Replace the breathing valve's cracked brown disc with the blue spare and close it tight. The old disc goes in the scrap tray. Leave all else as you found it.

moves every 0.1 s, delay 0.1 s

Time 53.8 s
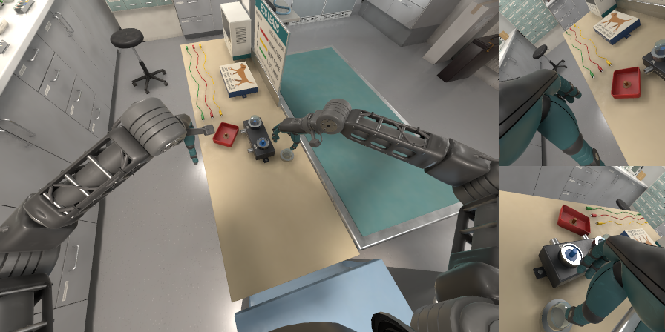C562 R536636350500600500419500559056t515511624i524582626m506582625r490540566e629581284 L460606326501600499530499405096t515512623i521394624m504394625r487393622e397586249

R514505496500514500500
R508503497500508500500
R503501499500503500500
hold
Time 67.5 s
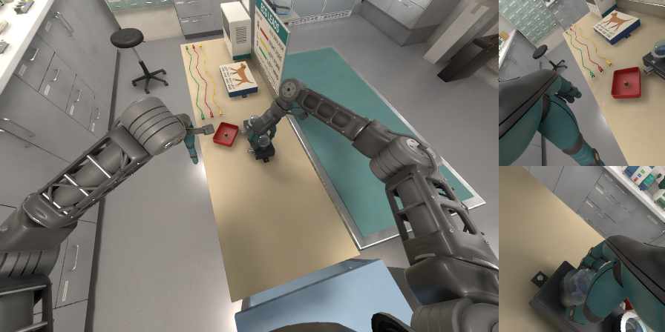C562 R515642356501600500407501464051t514514624i524580625m506580625r490540563e594590304 L460606326501600499530499405096t515512623i521394624m504394625r487393622e397586250

R501499500500546501500t505539489i498478496m499480495
R500499500500542501500t504532492i498483497m499484496r500500497e527490488
R500499500501539501500t503524496i498487499m499488498
R500499500501538501500t503517498i499490499m500491499r500501497
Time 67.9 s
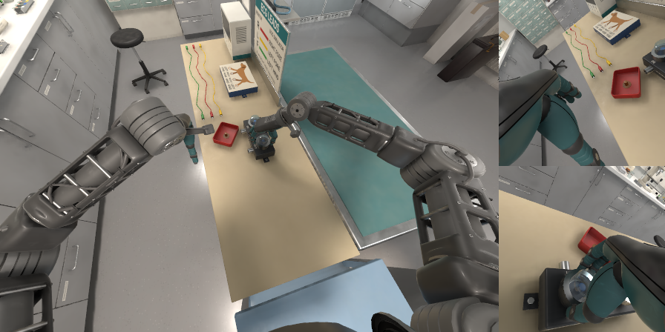C562 R516642356501600499405501530051t515514624i524580625m506580625r490540559e610587298 L459606326501600500530499405096t515512623i521394624m504394625r487393622e398586250

R500499500500537501500t502512498i499492499m500493499
R500499499500538500500t502509499i499494499m500494499r500501498
R500499500500541500500t502511499i499492499m500493499r500501499
R500499500500543500500t502519498i499488499m500489498
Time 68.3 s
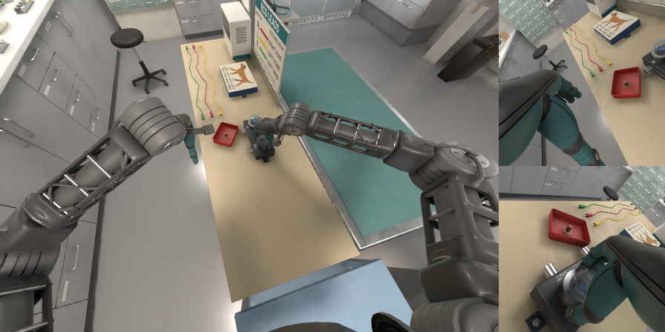C562 R516642356500600500436501577053t515513624i524581625m506580625r490542557e613586296 L459606326500600499530499405096t515512623i521394624m504394625r487393622e398586249

R499499500500547500500t503531494i499482498m500484496
R499499500500552500500t503540489i498478496m500479494
R499499500500555500500m500480494r499501500
R499499500500556500500t503538490m500481495e454510515
